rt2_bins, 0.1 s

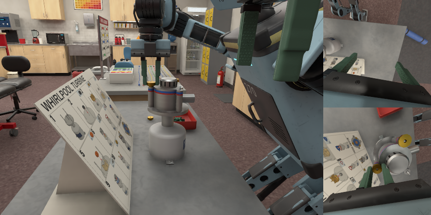R 462 60 247, -1 1 -100, -100 -3 1, 26. L 295 418 348, 0 0 -100, 0 100 0, 110. Base. Camera 408 682 375, 3 -95 -32, -100 -4 1

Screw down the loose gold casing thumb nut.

0 128 128 128 128 128 103 218 128 128 128 128 128 128 0 128 128 128
